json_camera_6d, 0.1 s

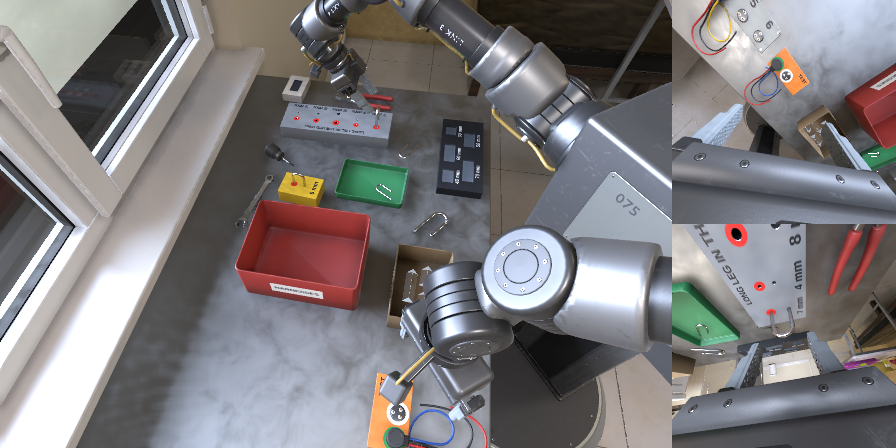R 88 -324 1088, 63 52 57, 19 -82 54, 63. L 130 198 570, 4 56 83, -44 -73 51, 110. Camera 846, -4 -56 -83
{"right": {"position": [0.088, -0.324, 1.088], "rotation": [-0.750, 0.235, 0.618, 0.190, -0.818, 0.542], "gripper": 0.063}, "left": {"position": [0.130, 0.198, 0.570], "rotation": [-0.895, 0.387, -0.222, -0.445, -0.734, 0.513], "gripper": 0.110}}

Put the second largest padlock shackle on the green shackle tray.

{"right": {"position": [0.090, -0.321, 1.091], "rotation": [-0.751, 0.234, 0.618, 0.191, -0.819, 0.541], "gripper": 0.063}, "left": {"position": [0.130, 0.198, 0.570], "rotation": [-0.895, 0.388, -0.222, -0.445, -0.734, 0.513], "gripper": 0.110}}
